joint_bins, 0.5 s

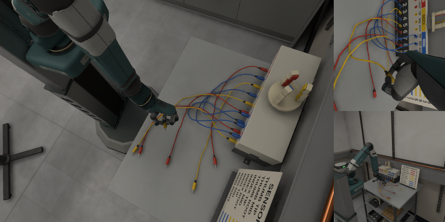R joints 17 41 136 -36 -52, 460 -143 117, 6 -52 -85, 91 38 -16, 0, tips 18 36 105, 18 58 107, 7 45 62. Torso joints 809. Base. Camera 642 -305 945, -22 25 -94, 94 33 -13

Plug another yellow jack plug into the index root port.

90 107 123 173 92 0 128 128 128 128 128 128 128 128 128 128 128 128 128
